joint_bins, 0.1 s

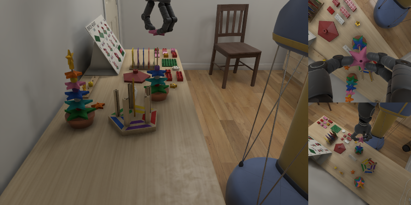R joints 120 41 -119 118 -71 15 44, 674 -217 1036, 0 2 -100, -50 87 2, 31, tips 0 -27 158, 15 26 160, -15 26 160. Torso joints 701. Camera 915 713 1245, -21 -85 -49, -97 24 0

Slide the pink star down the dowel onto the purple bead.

127 129 128 127 129 129 127 27 128 128 128 128 128 128 128 128 128 128
